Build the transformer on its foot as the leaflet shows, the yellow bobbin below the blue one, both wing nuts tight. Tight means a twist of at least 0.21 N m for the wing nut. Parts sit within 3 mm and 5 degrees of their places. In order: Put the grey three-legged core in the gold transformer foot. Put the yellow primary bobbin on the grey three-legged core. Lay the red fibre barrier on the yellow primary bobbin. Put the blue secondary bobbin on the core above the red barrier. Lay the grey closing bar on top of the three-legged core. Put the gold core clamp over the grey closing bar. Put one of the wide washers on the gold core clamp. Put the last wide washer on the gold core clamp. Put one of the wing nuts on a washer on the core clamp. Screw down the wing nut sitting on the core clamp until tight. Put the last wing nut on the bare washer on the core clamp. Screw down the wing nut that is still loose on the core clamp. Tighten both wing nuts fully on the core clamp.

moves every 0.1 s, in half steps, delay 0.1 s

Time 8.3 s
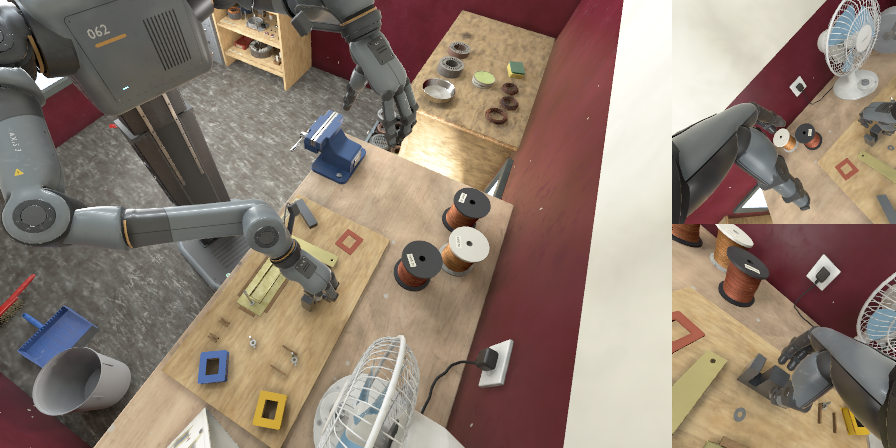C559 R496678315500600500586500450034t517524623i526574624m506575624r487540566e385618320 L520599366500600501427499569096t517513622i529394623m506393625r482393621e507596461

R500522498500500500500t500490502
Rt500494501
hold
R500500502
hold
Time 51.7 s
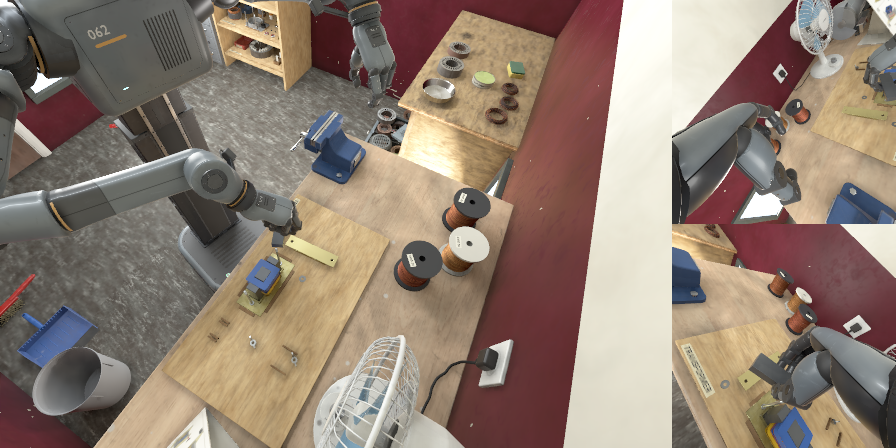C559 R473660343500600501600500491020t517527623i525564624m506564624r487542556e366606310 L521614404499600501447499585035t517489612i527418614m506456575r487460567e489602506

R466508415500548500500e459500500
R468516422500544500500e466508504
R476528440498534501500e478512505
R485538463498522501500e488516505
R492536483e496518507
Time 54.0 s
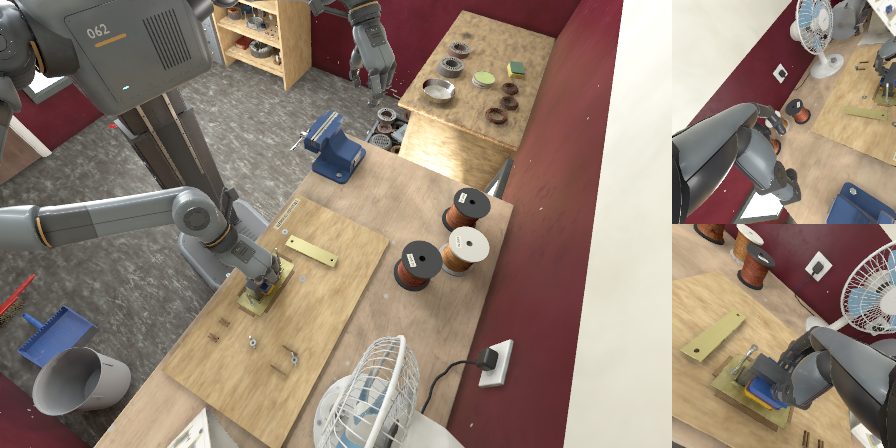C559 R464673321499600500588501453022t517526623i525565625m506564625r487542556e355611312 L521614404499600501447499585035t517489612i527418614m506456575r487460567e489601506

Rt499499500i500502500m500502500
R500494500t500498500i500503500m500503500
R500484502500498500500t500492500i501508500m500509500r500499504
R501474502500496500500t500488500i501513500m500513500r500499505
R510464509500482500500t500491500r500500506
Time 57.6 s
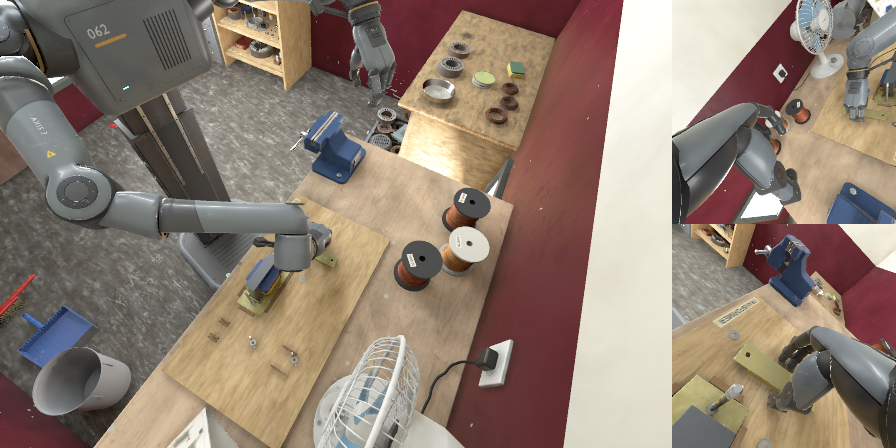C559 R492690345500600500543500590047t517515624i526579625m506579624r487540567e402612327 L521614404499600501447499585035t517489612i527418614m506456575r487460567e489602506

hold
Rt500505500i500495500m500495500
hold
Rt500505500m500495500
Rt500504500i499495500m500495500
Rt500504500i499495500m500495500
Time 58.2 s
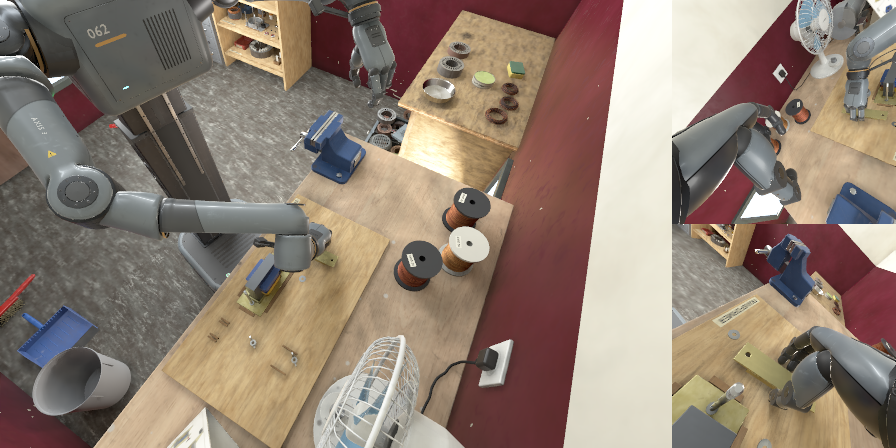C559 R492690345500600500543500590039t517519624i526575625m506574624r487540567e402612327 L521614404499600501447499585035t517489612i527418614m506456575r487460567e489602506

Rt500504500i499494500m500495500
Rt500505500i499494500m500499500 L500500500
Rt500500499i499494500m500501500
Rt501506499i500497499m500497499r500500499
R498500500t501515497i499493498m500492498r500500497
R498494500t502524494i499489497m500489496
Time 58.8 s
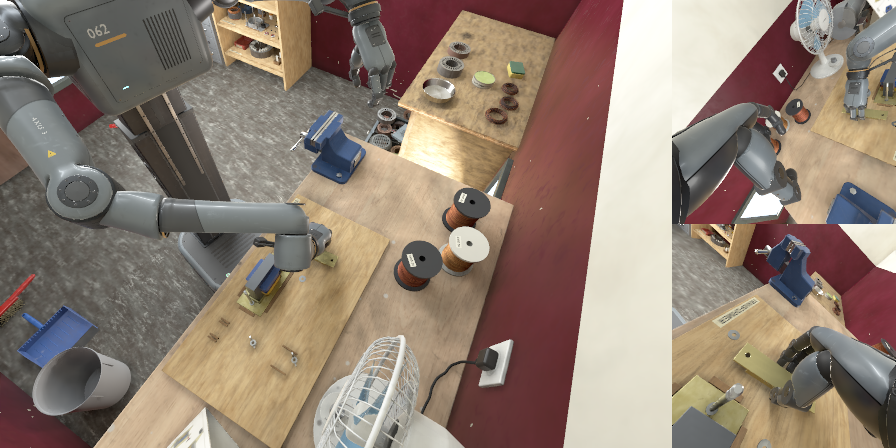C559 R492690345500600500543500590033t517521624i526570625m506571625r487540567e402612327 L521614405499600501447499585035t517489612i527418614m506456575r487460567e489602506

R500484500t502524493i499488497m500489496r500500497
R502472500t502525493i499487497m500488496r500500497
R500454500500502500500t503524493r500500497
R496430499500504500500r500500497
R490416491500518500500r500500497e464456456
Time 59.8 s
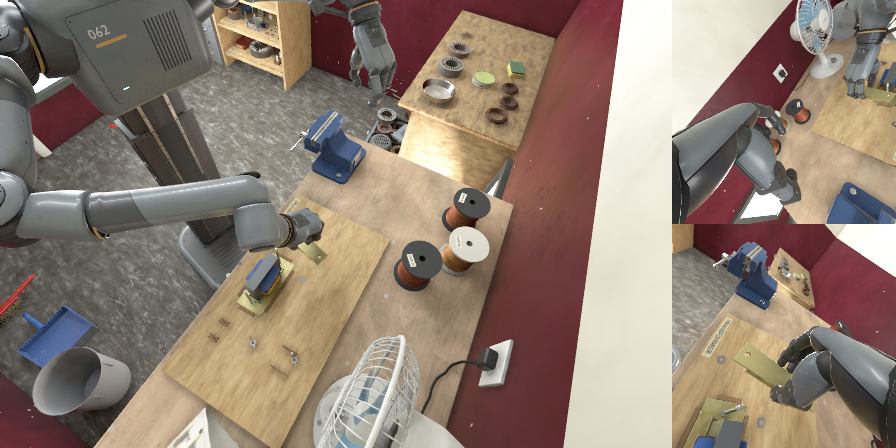C559 R485665339499600500574501567029t516523623i526569625m506569624r487541558e383598312 L521614404499600501447499585035t517489612i527418614m506456575r487460567e489602506

R453488465502578499500
R454492463502578499500
R454498463500578500500
R454500461500578500500
R461502465500570500500
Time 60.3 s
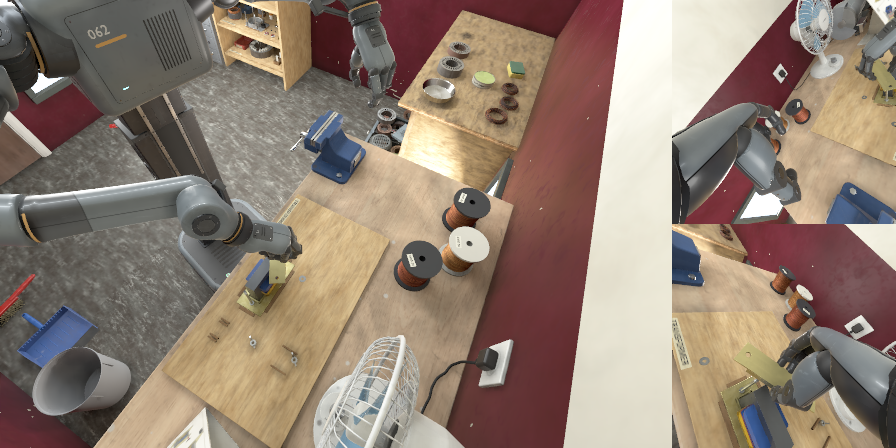C559 R472662328499600500600501500029t516523623i526569625m506569624r487542557e361597308 L521614404499600501447499585035t517489612i527418614m506456575r487460567e489602506

R468506471500560500500
R476510480500544500500
R487514486500526500500
R495514495500510502500
hold
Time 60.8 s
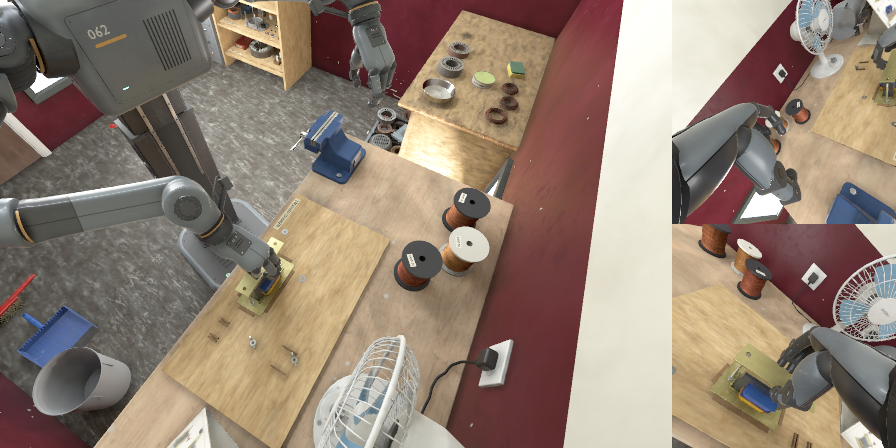C559 R465664322500600501589500454029t516523623i526569625m506569624r487542557e355604310 L521614404499600501447499585035t517489612i527418614m506456575r487460567e489602506

hold
R500498500
hold
hold
R498504500
R498510500
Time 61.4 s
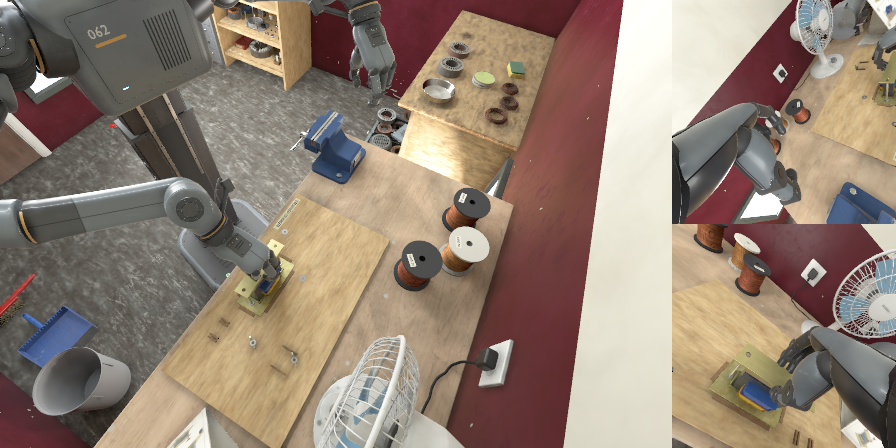C559 R464665321499600501588501453029t516523623i526569625m506569624r487542557e355604310 L521614404499600501447499585035t517489612i527418614m506456575r487460567e489602506

R500516502
R500516502
R500516500
R500516500e502502500
R500512500
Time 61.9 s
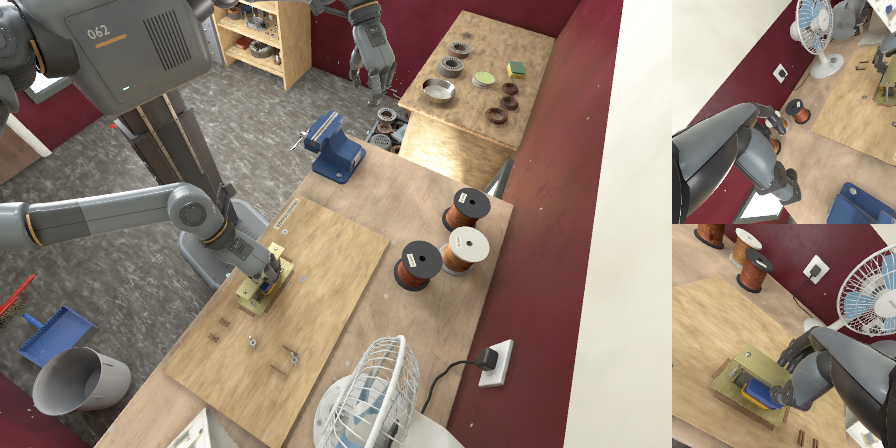C559 R464670321499600501588501453029t516523624i526569625m506569624r487542557e355606311 L521614404499600501447499585035t517489612i527418614m506456575r487460567e489602506

R500506500
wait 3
Rt501512497i500494498m500494498
Rt500499500i500499500m500499500
R500498500i500501500m500501500
R500496500t500499500i500502500m500502500
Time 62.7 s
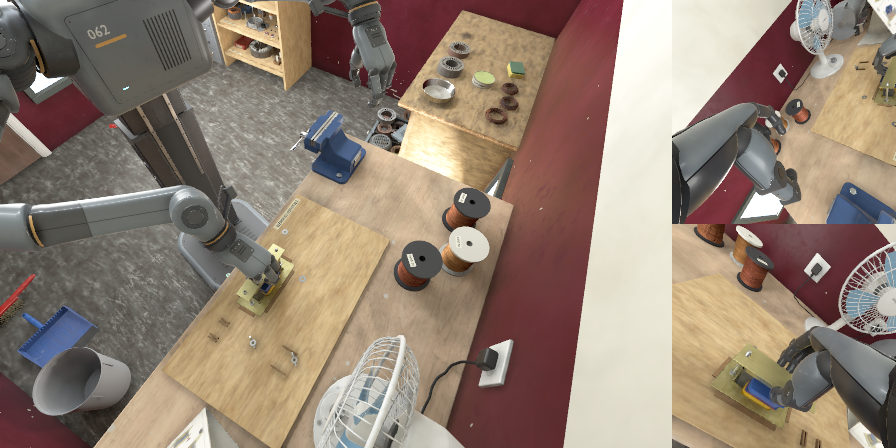C559 R464671321499600501588501453032t516521624i526570625m506569625r487542557e355607311 L521614404499600501447499585035t517489612i527418614m506456575r487460567e489602506

R498496500t500499500i500502500m500503500
R498494500t500498500i500503500m500503500
R500486500t500493500i501507500m500507500r500499504
R500478500t500495500r500498506
R500472500r500498506
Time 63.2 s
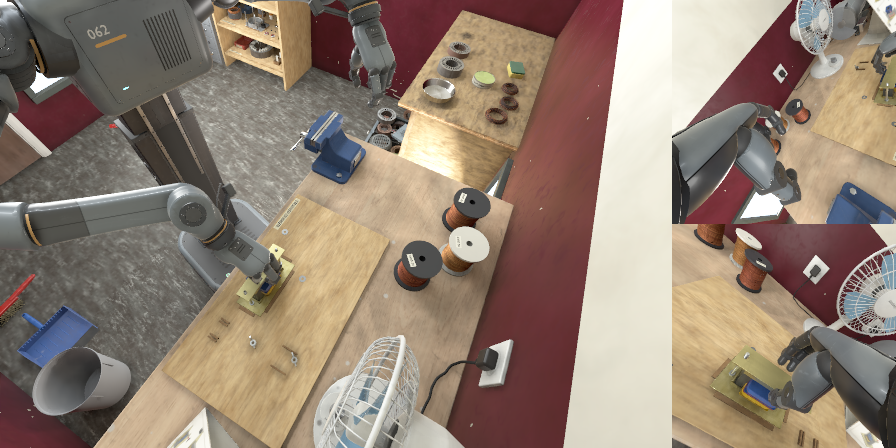C559 R464668321500600501588501453042t516517624i526575625m506576625r487541559e355606310 L521614404499600501447499585035t517489612i527418614m506456575r487460567e489602506

R500470500r500499505
R500478500r500500504
hold
hold
hold
Ri500501500m500499500
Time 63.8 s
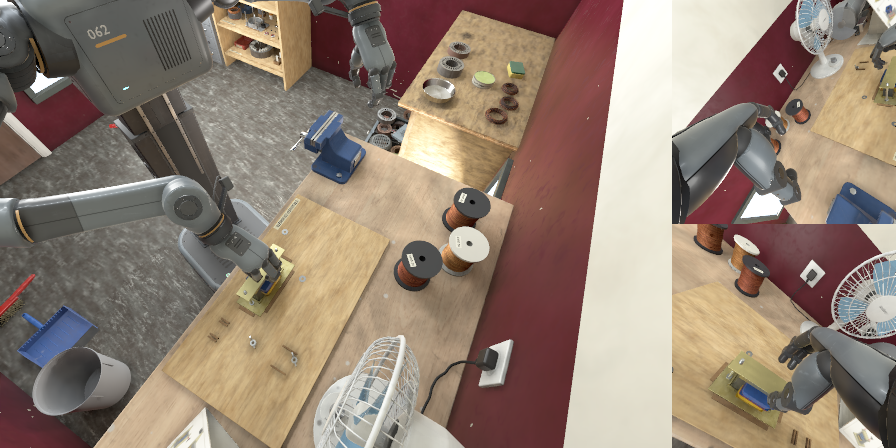C559 R464664321499600501588501453047t516515624i526578625m506578625r487540566e355603310 L521614404499600501447499585035t517489612i527418614m506456575r487460567e489602506

Rt501494501i501508502m500489495
Rt500484501i501517502m500474480
Rt500476499i502520500m500468461
Rt500478497i502518497m500479462
Rm500491474
Rm500499488
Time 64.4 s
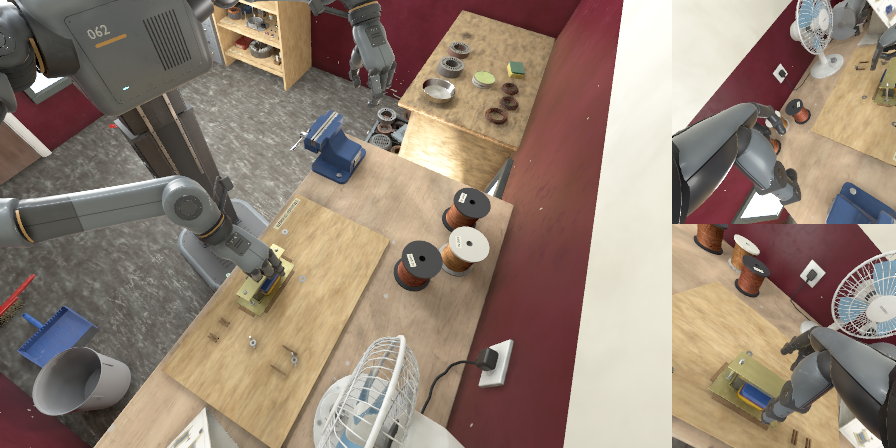C559 R464664321499600501588501453063t516493624i528600625m506545589r487540566e355603310 L521614404499600501447499585035t517489612i527418614m506456575r487460567e489602506

Rm500499494
Rm500500496
hold
Rt500505502i499497501
R500502506t500513502i499489501
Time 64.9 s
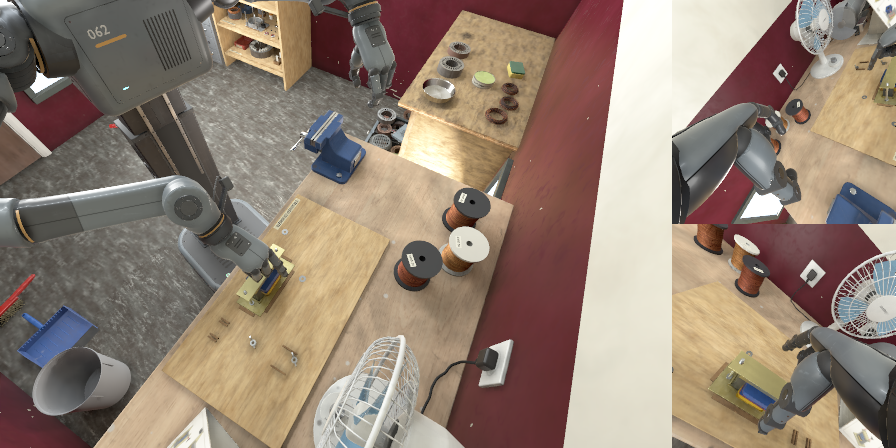C559 R464664321499600501588501453071t517487622i529605624m506544575r487540566e355603310 L521614404499600501447499585035t517489612i527418614m506456575r487460567e489602506

R504506517t500517500i498484500
R509512537500498500500t500514496i499487498
R512518559500496498500t500511491i499489491
R517526579499496498500t500511486i499489485e534536513
R521534596498494500500t500511488i499490487e547542518
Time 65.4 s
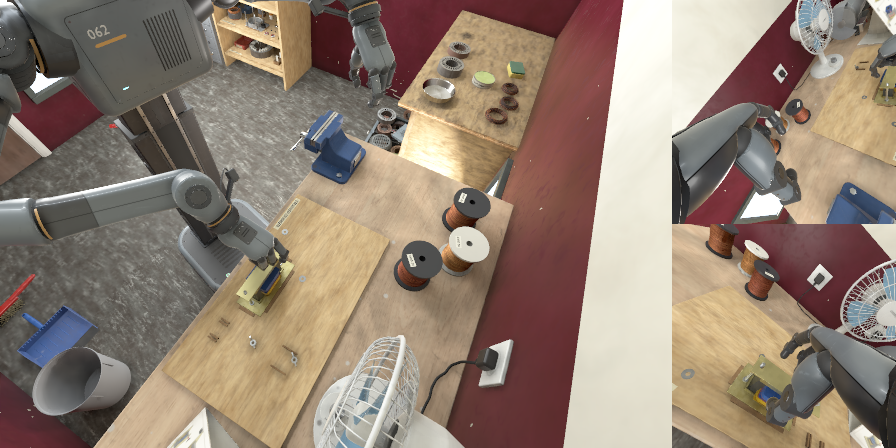C559 R466667331500600501589500455039t517508618i527584620m506544575r487540566e358607311 L521614404499600501447499585035t517489612i527418614m506456575r487460567e489602506

R523538603499494498500t500510492i499490492e552548523
R523542603499494498500t500510497i499490498
R519546581500494500500t500506499i499495499
R512548557500496500500i499495500
R505542530500498498500i499496500
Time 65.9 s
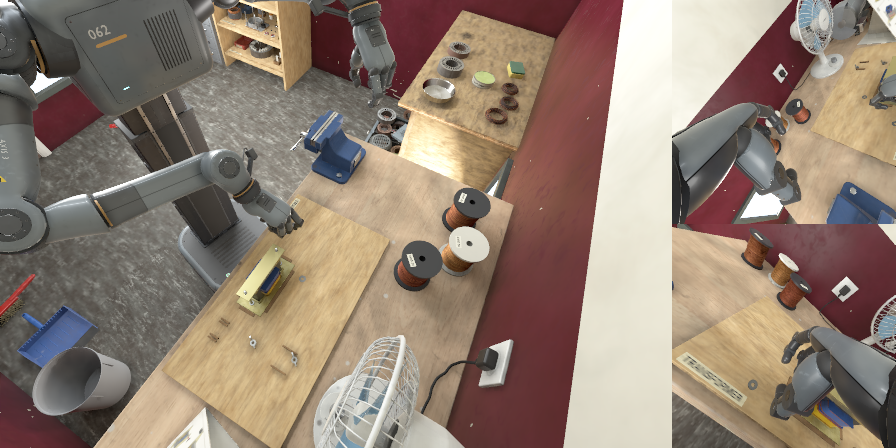C559 R472678356501600500591499460018t517523608i526570609m506544575r487540566e371620317 L521614405499600501447499585035t517489612i527418614m506456575r487460567e489602506

R501532513
R498520501t500502500
Rt500501500
R500500500t501504499i500495498m500500499r500500499
Rt500502500i500501500m500499500r500500501
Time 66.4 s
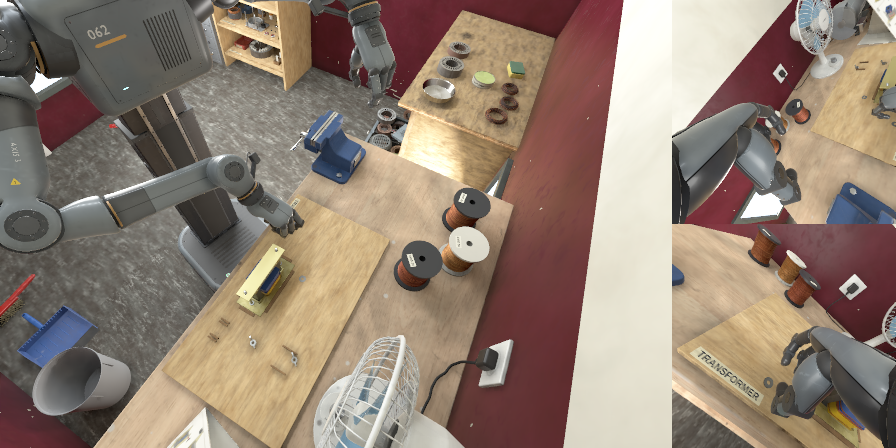C559 R472684358501600500592499460014t517524607i526566609m506544575r487540566e372624320 L521614404499600501447499585035t517489612i527418614m506456575r487460567e489602506

Rt500501500
Ri500503501r500500501
hold
R500502500m500501500
R502508500
R502518500
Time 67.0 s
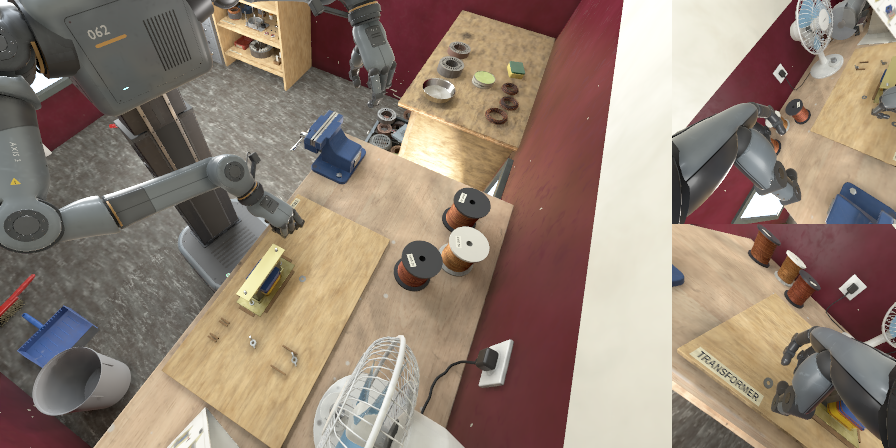C559 R472684358502600500592499460012t517526607i526566609m506543575r487540567e372624320 L521614404499600501447499585035t517489612i527418614m506456575r487460567e489602506

R500526500
R498532500
R498536500e502508507
R500532500
R502520500
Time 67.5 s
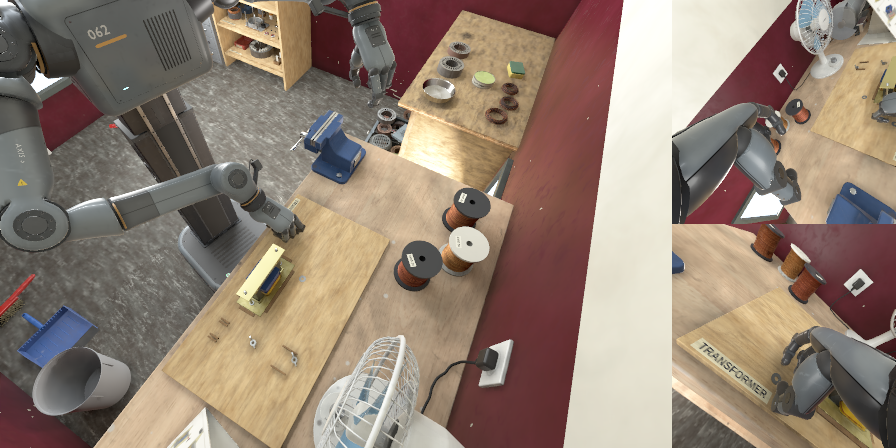C559 R472692358501600500592499460013t517526607i526566609m506544575r487540567e372627322 L521614404499600501447499585035t517489612i527418614m506456575r487460567e489602506

R500512502
hold
hold
Rt500500501
Rt500501501i500499500
Rt500504500i499495500
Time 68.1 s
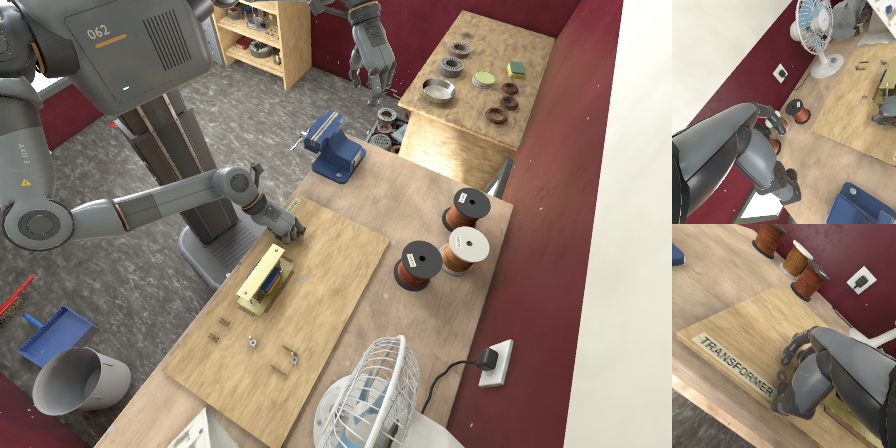C559 R473694359502600500592499460012t517526607i526566609m506544575r487540567e372628323 L521614404499600501447499585035t517489612i527418614m506456575r487460567e489602506

Rt500504500
Rt500504500i499495500
Ri499495500
hold
Rt500502500i499495500
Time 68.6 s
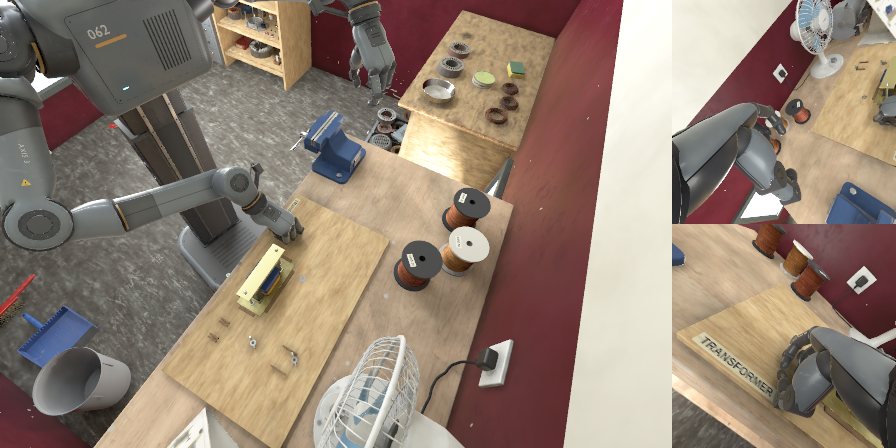C559 R473694359502600500592499460005t517531607i525559609m506544575r487540567e372628323 L521614405499600501447499585035t517489612i527418614m506456575r487460567e489602506

Ri499495500
R499500498t500499500i500499499
R499498498t501502499i500497498m500500498r500500498
R498492500t501505498i500496497m500500497r500500497
R500484500
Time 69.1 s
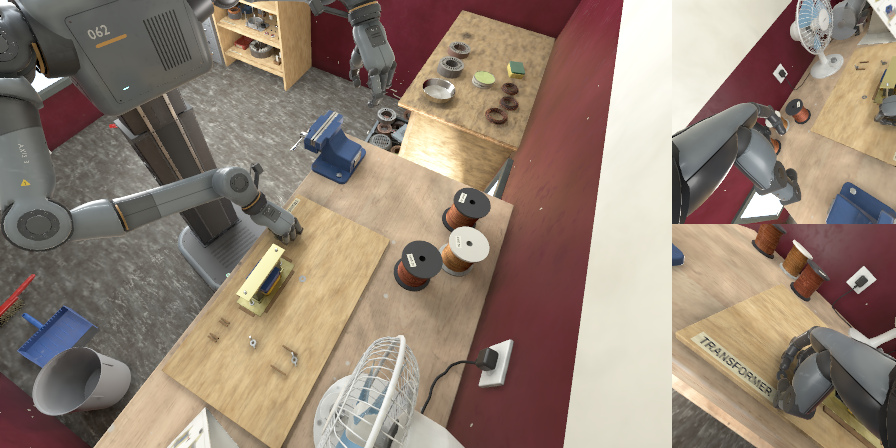C559 R472694358501600500592499460004t517530607i525557609m506544574r487540566e372627323 L521614404499600501447499585035t517489612i527418614m506456575r487460567e489602506

R500474500t501507497i500494497m500500497r500500497
R500464500m500500497r500500497
R500446498m500500497r500500497
R498426491500498500500m500500497r500500497e500464477
R490416473500496500500e486448466
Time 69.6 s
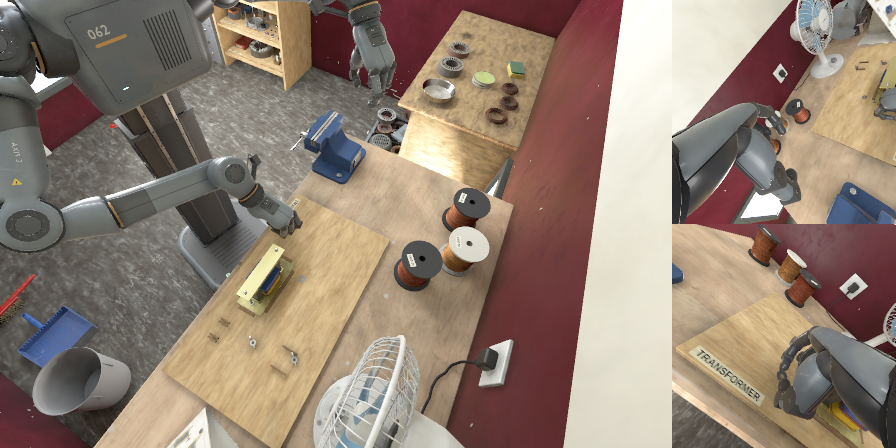C559 R472684358502600500592498460004t517531607i525557609m506544569r487540561e372625321 L521614404499600501447499585035t517489612i527418614m506456575r487460567e489602506

R484414449500492500500m500500497r500501497
R476432424500488502500
R471454404500486502500m500500497r500501498
R467472393502484500500
R468484391502484500500m500501498r500501499
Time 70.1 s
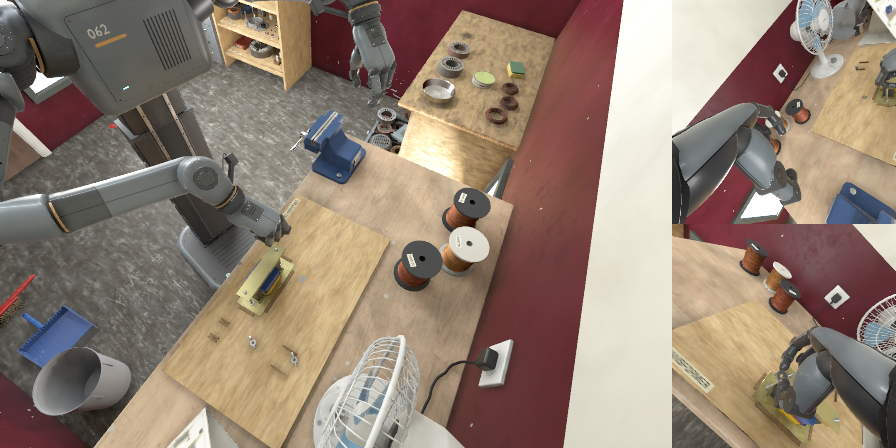C559 R467666339501600500595499469004t517531607i525557609m506544565r487541558e361609311 L521614404499600501447499585035t517489612i527418614m506456575r487460567e489602506

R467492393500486500500e445440488
R469498395500486500500e452442492
R474502409500486500500e468454496
R478506426500490500500e478468498
R486512451500494500500
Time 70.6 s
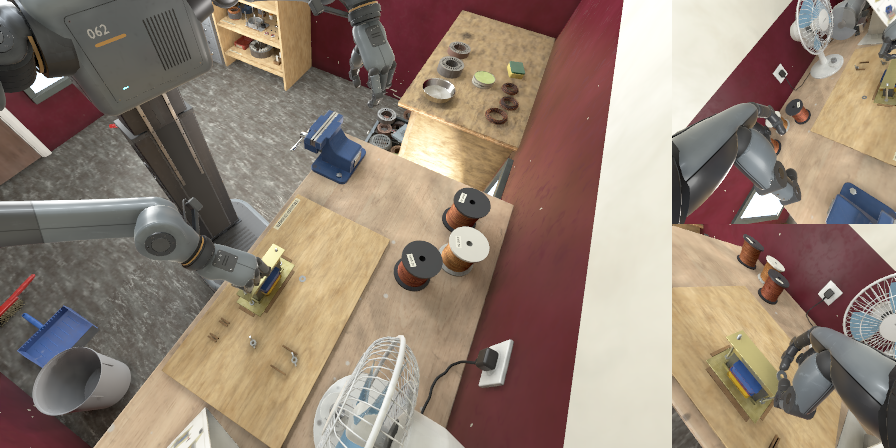C559 R459665312502600500598498483004t517531607i525557609m506545564r487542557e347594308 L521614404499600501447499585035t517489612i527418614m506456575r487460567e489602506

R492516473
R496512491
hold
hold
hold
hold
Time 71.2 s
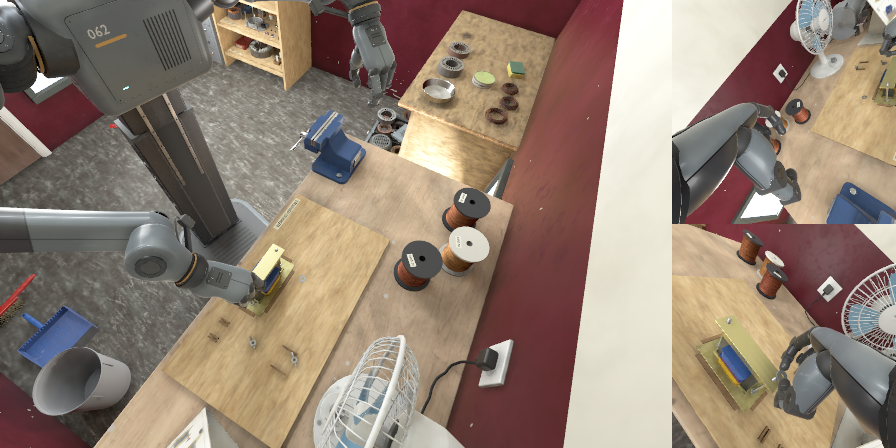C559 R457667307502600501599498484004t517531607i525557609m506545564r487542557e346592308 L521614404499600501447499585035t517489612i527418614m506456575r487460567e489602506

R501504502498498500500
R501508504
R501510504499500498500
R501510502
R500510500
R500510500
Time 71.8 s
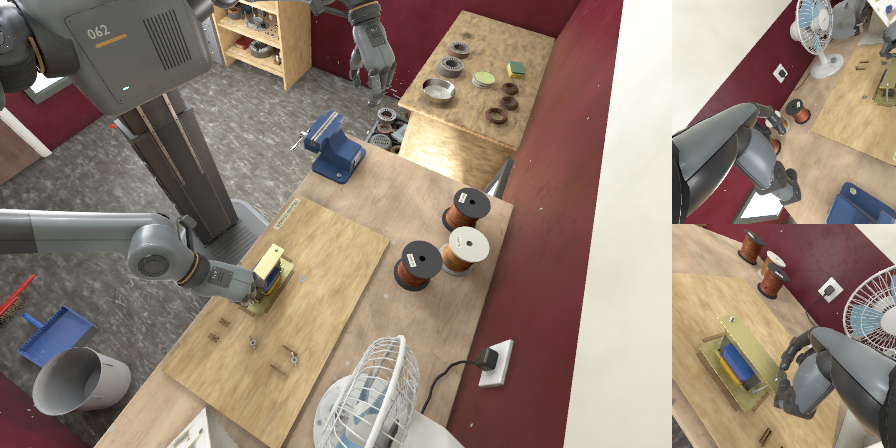C559 R457669308503600499599497485004t517531607i525557609m506545564r487542557e346594309 L521614404499600501447499585035t517489612i527418614m506456575r487460567e489602506

R500510500
R500510500
R500510500
R500506500
hold
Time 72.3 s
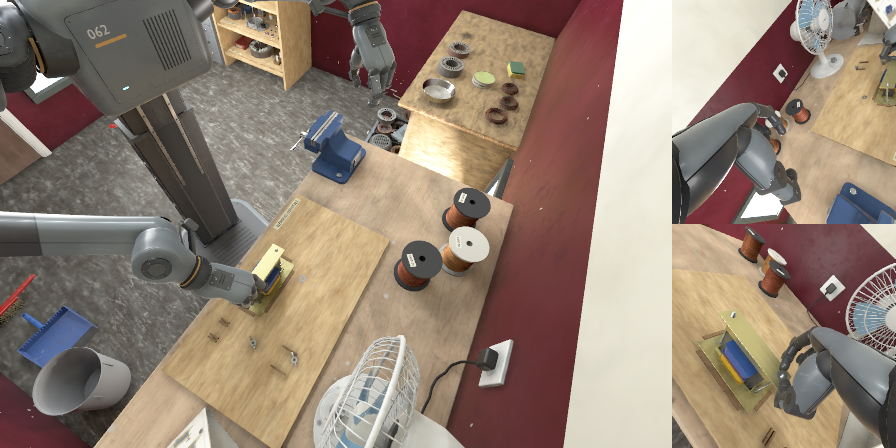C559 R457672308503600499599497485004t516531607i525557609m506545564r487542557e346596309 L521614404499600501447499585035t517489612i527418614m506456575r487460567e489602506

R500502502
hold
R500500500
hold
hold
Rt501504499i500497499 L496506493500502500500t501495495i500506495
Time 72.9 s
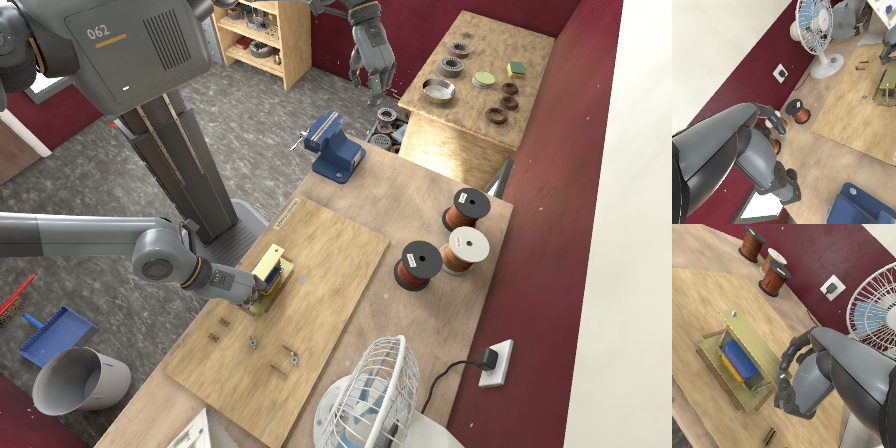C559 R457673308503600499599497485004t516531607i525557609m506545564r487542557e346596309 L521614404499600501447499585035t517489612i527418614m506456575r487460567e489602506

R500498500t499500500i500499500 L492516482t500489495i499511495
R500496500t500499500i500501500 L487530464500506498500t500489496i499511496
R500496500t500498500i500502500 L478542447498508500500t500492499
R500496500t500497500i500503500 L472556431498510500500t500498500i499505500
R500494500t501496500i501507500m500499504r500499504 L467568417498512500500i499504500
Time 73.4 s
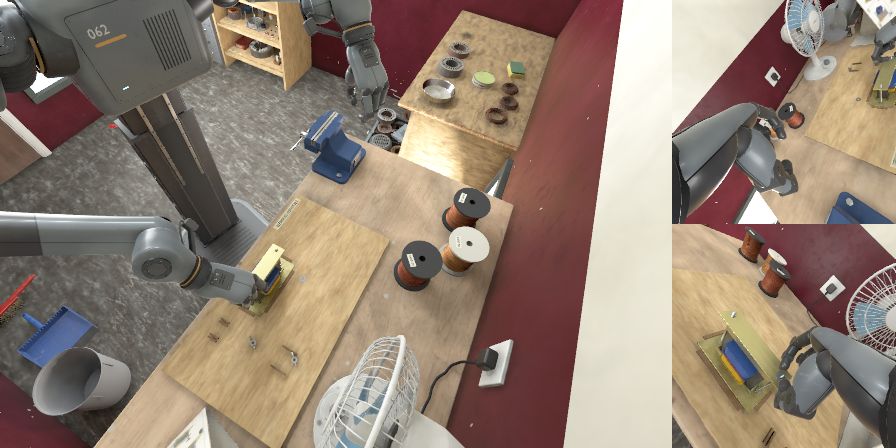C559 R457672308503600499599497485006t516530607i525559609m506545564r487542557e346596309 L517622395499600501452499587018t517477608i526430609m506456575r487460567e492601503

R500484500t501499500m500498507r500499505 L464572413498514500500t500499500e523546434
R499472498m500498507r500499505 L463574410498514500500t500498500
R493452488500504502500i500501500m500500506r500499505 L463574412498514500500t500497500
R484436473500508502500m500500504r500499505 L460574413498514500500t501497499i500504499m500500499r500500499
R467442444500516500500 L462572414498514500500t500499500i500501500m500501500r500500501
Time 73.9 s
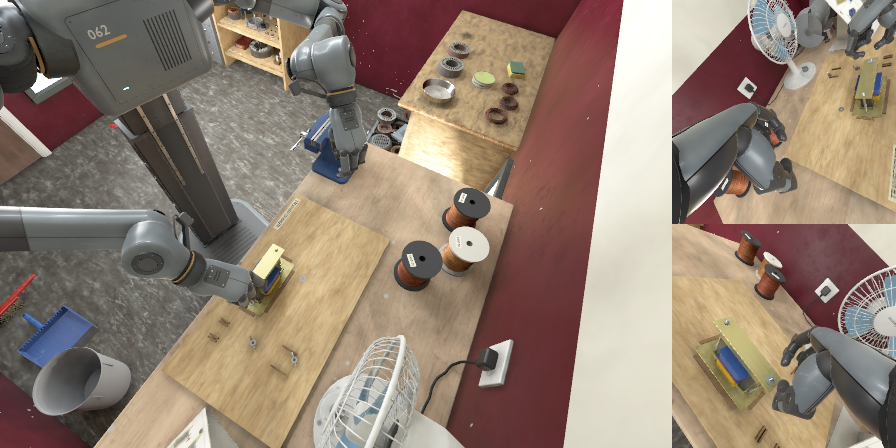C559 R456664306502600499599497483010t517528607i526565609m506543572r487540564e345592309 L507642372500600501463499593014t517475608i526434609m506456575r487460567e498612485

R449462417501524502500m500500502 L463572412496514499500t500498499i500502499r500500499
R443480401503528503500 L463574410496514499500t499500500i500498500r500500501
R445490401503528503500e475470508 L461576410498514500500
R451496415501526502500 L463574412498514500500i500498501m500499500
R461498432500520500500 L464574414498514500500
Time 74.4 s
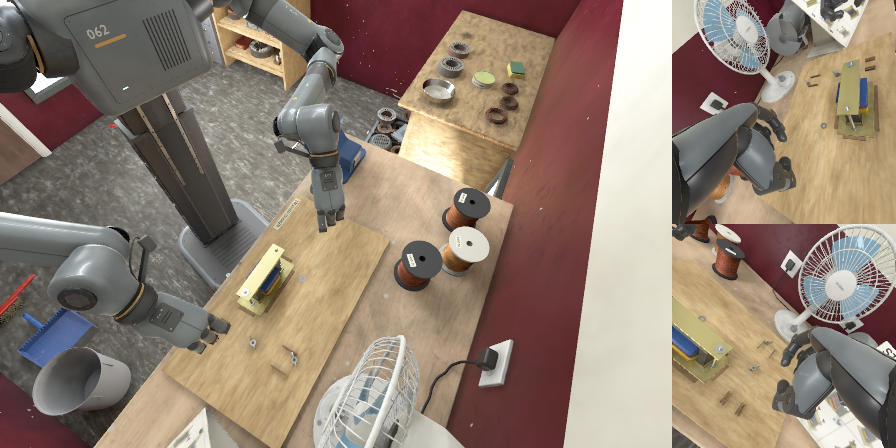C559 R443656283501600500592500461010t517528607i526565609m506544575r487540566e336582310 L497662348500600501476499597012t517474607i526434608m506457575r487460567e496624463

R473500454500514500500 L465574417498514500500
R483498471500510502500 L466570421496512499500
L472562433496510499500
R499500498 L476552447498508500500
R500500500 L486538467
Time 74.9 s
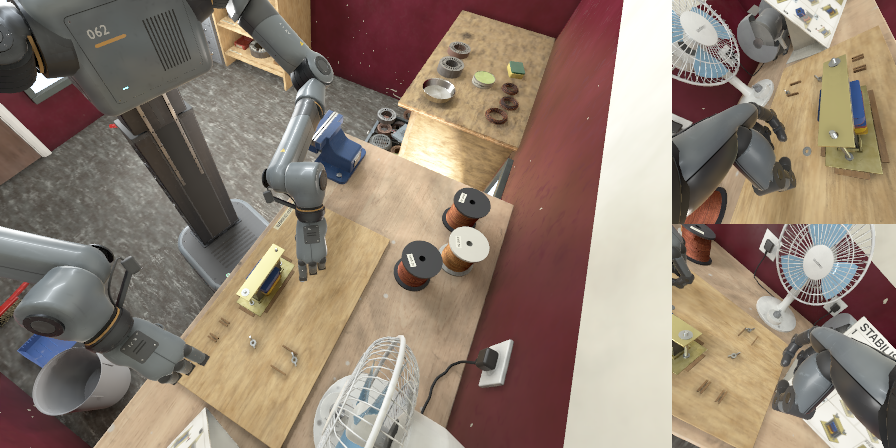C559 R438656274500600501588500452010t517528607i526565609m506544575r487540566e334580311 L489680328501600500487500599013t517474607i526434609m506456575r487460567e489630443

L493526486498502501500
L497514497
hold
L500500500
hold
hold
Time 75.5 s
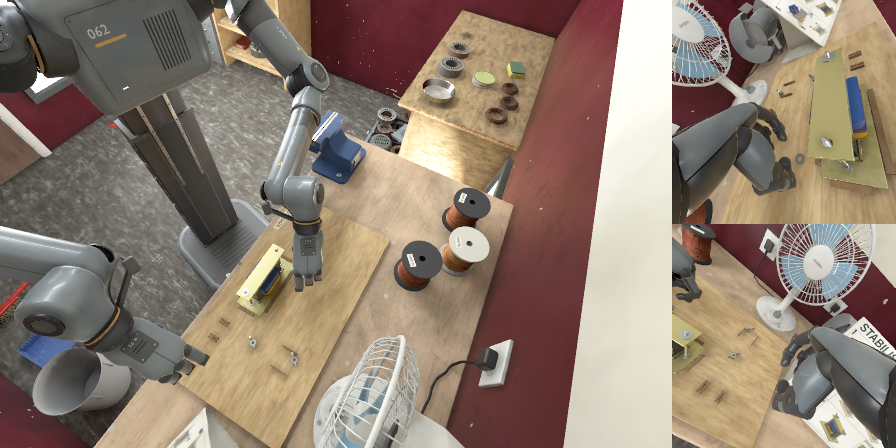C559 R438656274500600501588500452010t517528607i526565609m506544575r487540566e334580311 L487685325500600499489501599013t517474607i526434609m506456575r487460567e486631439

hold
L500504500
L500510500
L500520500
L498528500
L498532500
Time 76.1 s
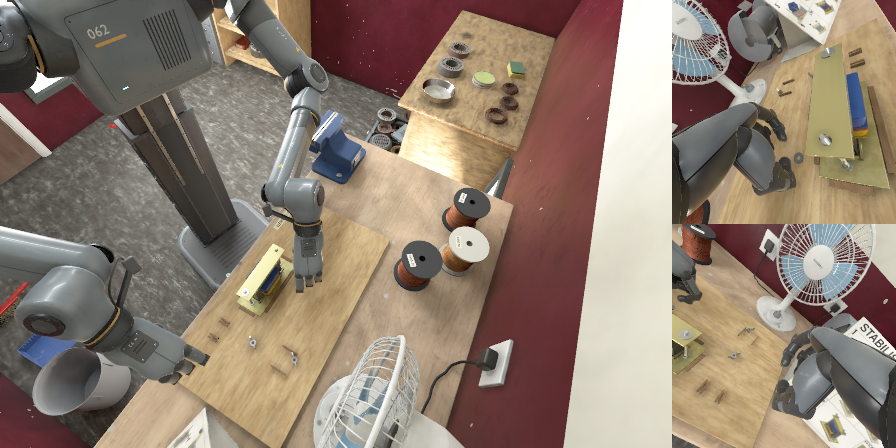C559 R438656274500600501588500452010t517528607i526565609m506544575r487540566e334580311 L487688324500600499489501599013t517474607i526434609m506456575r487460567e485632439

L500534500
L502528500
L500518500
hold
L500502500
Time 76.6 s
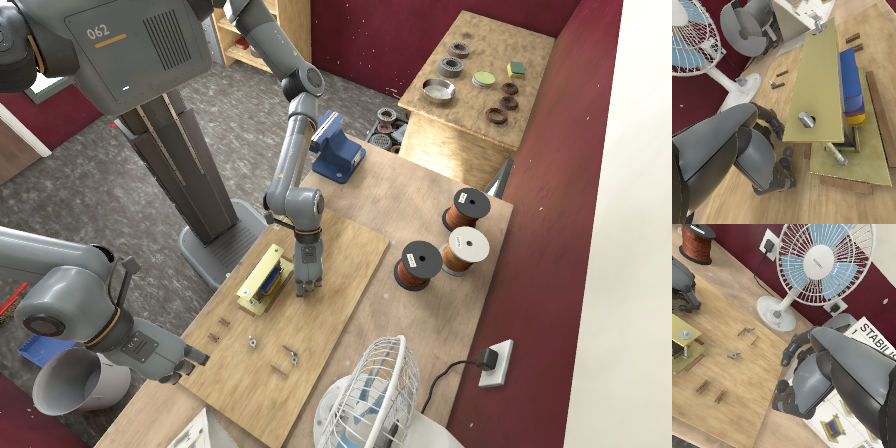C559 R438656274500600501588500452010t517528607i526565609m506544575r487540566e334580311 L487695324500600499489501599013t517474607i526434609m506456575r487460567e483634438

hold
hold
Lt500496500i499505500
hold
Li499505500
Lt500497500i499505500
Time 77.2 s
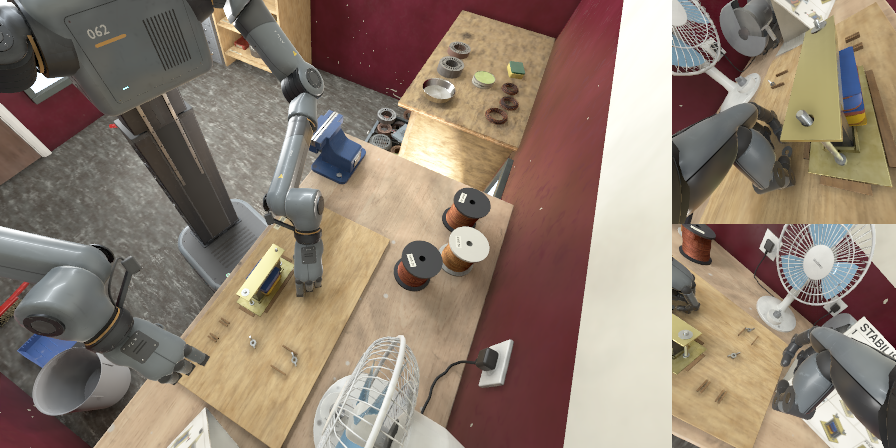C559 R438656274500600501588500452010t517528607i526565609m506544575r487540566e334580311 L487695324500600499489501599007t517471607i525438609m506456575r487460567e483634437

Li499505500
Li499505500
Lt500498500i499505500
L500500502t501500500i500502499r500500499
L500498502t501497498i500503497m500500497r500500497
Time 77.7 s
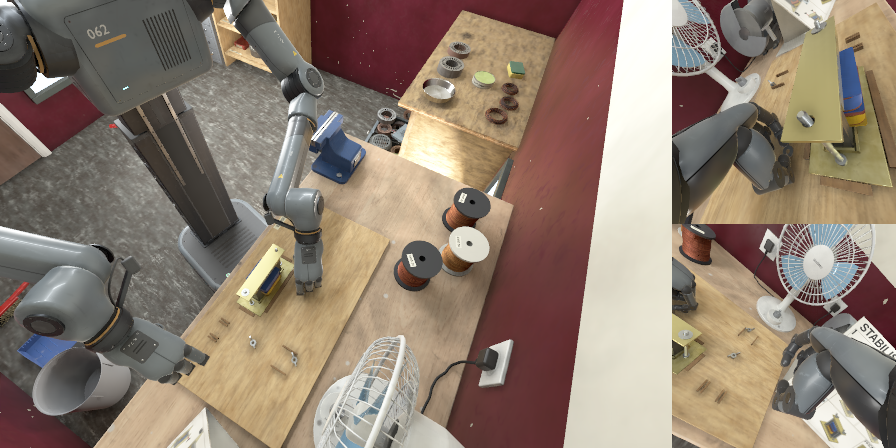C559 R438656274500600501588500452010t517528607i526565609m506544575r487540566e334580311 L487695324500600499489501599004t517469608i525443610m506456575r487460567e483634437

L500492500t501495497i499505496
L500484500m500500497r500500497
L500474500t501493497i500506497m500500497r500500497
L500462500m500500497r500500497
L498442500m500500497r500500497
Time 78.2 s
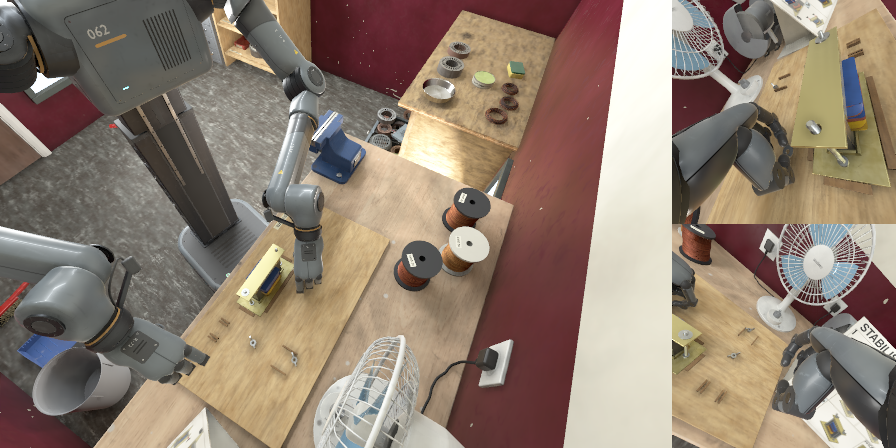C559 R438656274500600501588500452010t517528607i526565609m506544575r487540566e334580311 L487691324500600499489501599004t517470607i525443609m506456571r487460563e484633438

L497418503500496500500m500500497r500500497
L487406509500486500500
L475408518500472500500m500500497r500499497e508494508
L460430527502456500500e494510507
L450458535502444500500m500500497
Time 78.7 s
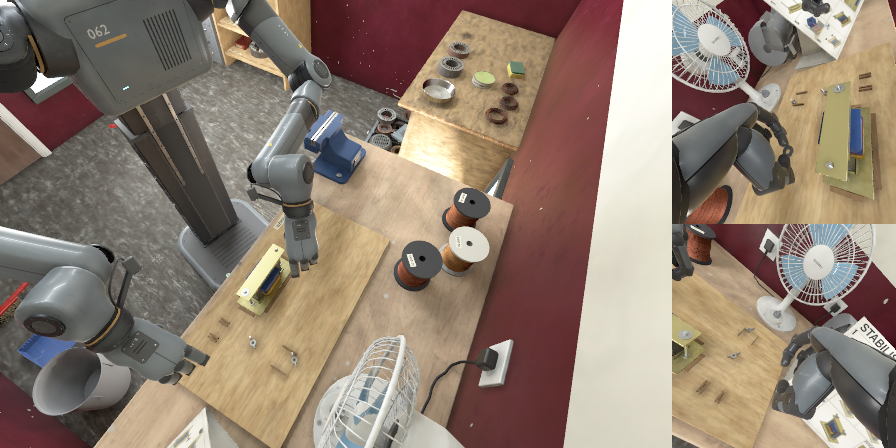C559 R438656274500600501588500452010t517528607i526565609m506544575r487540566e334580311 L483669327500600499474501597004t517470607i525443609m506456566r487459558e487630441

L447482536500442500500r500499499
R500498500 L453498531500448500500
L468510521502462500500
L481518512502478499500
L493518504
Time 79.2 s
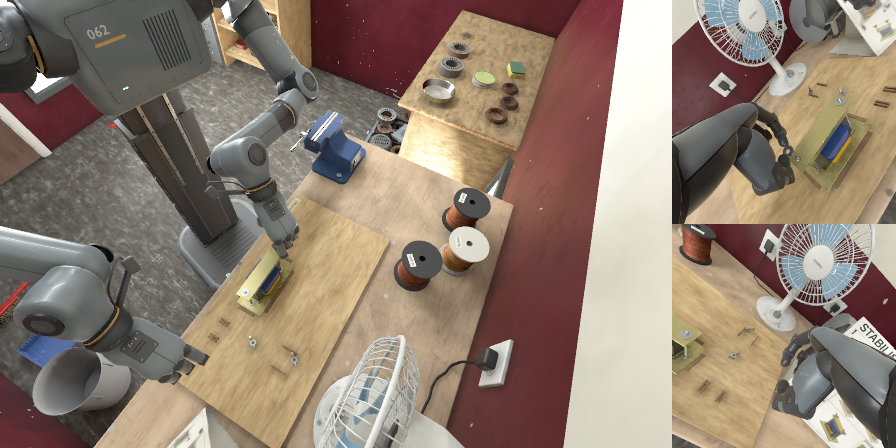C559 R438656274500600501588500452010t517528607i526565609m506544575r487540566e334580311 L472666335501600499435501576004t517470607i525443609m506456564r487458557e479638440

hold
hold
hold
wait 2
L500504500
L501508502
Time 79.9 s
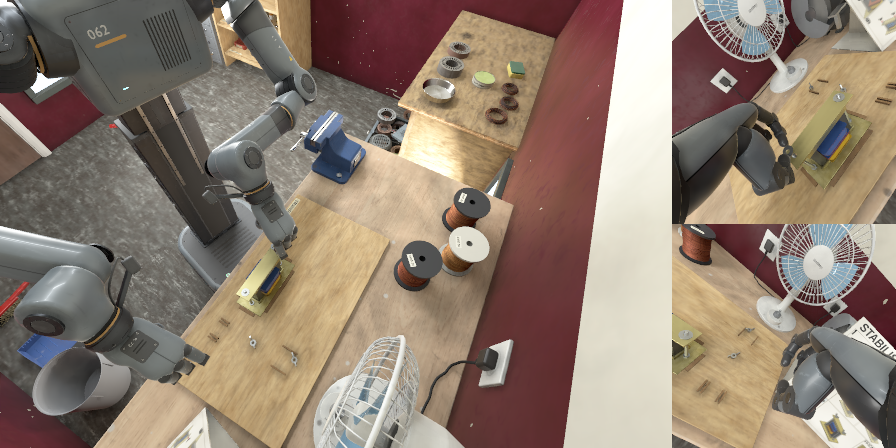C559 R438656274500600501588500452010t517528607i526565609m506544575r487540566e334580311 L472668335501600499434501575004t517470607i525443609m506456564r487458557e478639440

L501510502
L500510500
L500510500
L500510500
L500510500
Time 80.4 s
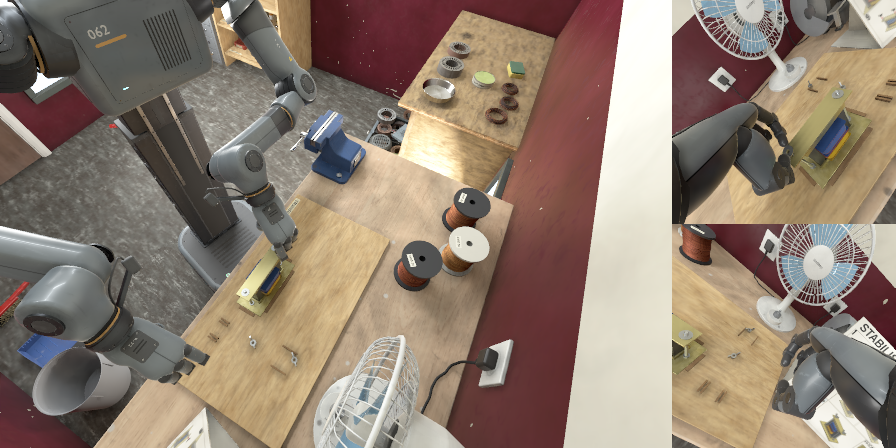C559 R438656274500600501588500452010t517528607i526565609m506544575r487540566e334580311 L472670335501600499434501575004t517470607i525443609m506456564r487458557e478640441

L500510500
L500510502
L500506500
L498504500
hold
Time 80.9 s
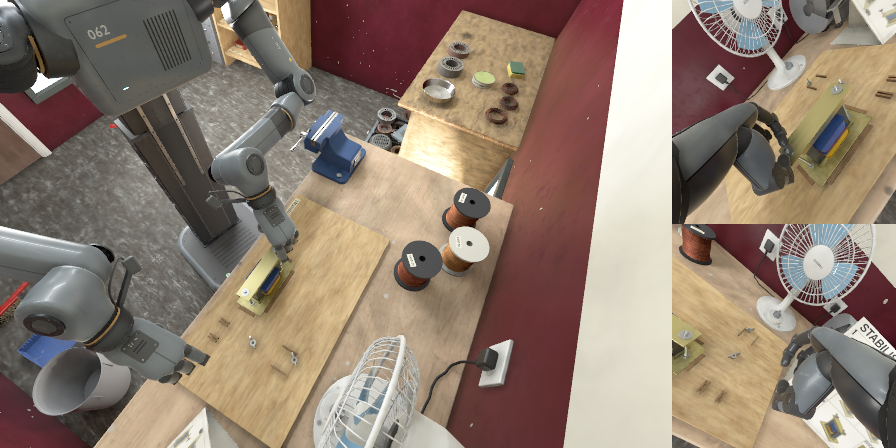C559 R438656274500600501588500452010t517528607i526565609m506544575r487540566e334580311 L472673335501600499434501575003t517469607i525443609m506456564r487458557e477640441

hold
R505506503500496500500i500501500 L500498502t501495498i500505498
R513514505500490498500 Lt500498499i500502499
R526526511500482498500 L500496500t500501500i500499500
R539536518500474500500 Lt500502500
